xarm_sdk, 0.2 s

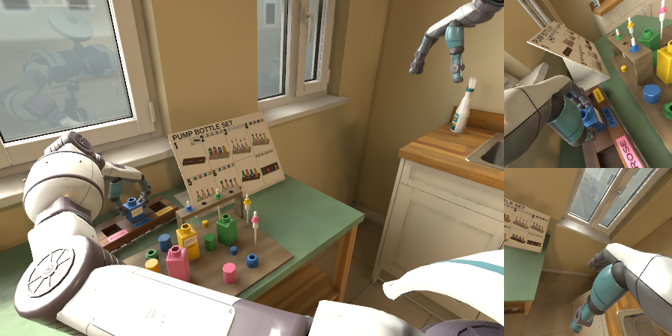R 706 -281 1320, 0 0 -100, 100 0 0, 119, tips 21 -14 152, 30 130 154, 6 130 155. L 854 593 938, 1 1 -100, -57 82 0, 39, tips 22 -27 153, 34 -85 155, 9 -86 154. Base. Camera 36 400 1455, 86 -21 -46, -24 -97 -2
right.set_servo_cartesian([705.9, -281.0, 1319.6, -179.9, 0.1, 90.1])
right.set_gripper_position(850)
right.move_thumb(21.3, -13.6, 151.9)
right.move_index(30.0, 129.6, 153.6)
right.move_middle(5.7, 130.2, 154.5)
left.set_servo_cartesian([853.7, 592.8, 937.8, 179.8, 0.8, -145.1])
left.set_gripper_position(276)
left.move_thumb(21.7, -26.6, 153.2)
left.move_index(33.5, -85.5, 154.7)
left.move_middle(9.1, -85.7, 154.1)
base.move(0.0, 0.0, 0.0)

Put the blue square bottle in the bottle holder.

right.set_servo_cartesian([705.8, -280.9, 1319.9, -179.9, 0.0, 90.1])
left.set_servo_cartesian([853.8, 592.7, 937.7, 179.7, 0.8, -145.6])
left.set_gripper_position(289)
left.move_thumb(21.5, -25.7, 153.2)
left.move_index(33.6, -86.8, 154.6)
left.move_middle(9.3, -87.0, 154.2)
base.move(0.0, 0.1, 0.0)
